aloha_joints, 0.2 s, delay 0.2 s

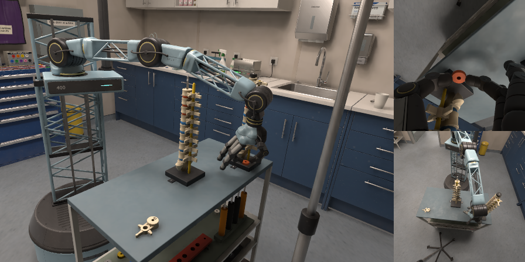R joints -35 80 -5 30 12 75 144, 809 543 60, -13 5 -99, -40 -92 1, 24, tips 0 -25 158, 30 100 174, 0 22 160, -30 100 174. Torso joints 570. Camera 1521 -140 557, -79 49 -36, 50 86 6
[-0.614, 1.399, -0.085, 0.526, 0.206, 1.306, 2.518, 0.16, 0.000, -0.025, 0.158, 0.030, 0.100, 0.174, 0.000, 0.022, 0.160, -0.030, 0.100, 0.174, 0.570]

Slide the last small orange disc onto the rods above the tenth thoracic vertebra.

[-0.605, 1.311, -0.079, 0.510, 0.162, 1.414, 2.327, 0.06, 0.000, -0.022, 0.157, 0.030, 0.100, 0.174, 0.000, 0.017, 0.158, -0.030, 0.100, 0.174, 0.570]
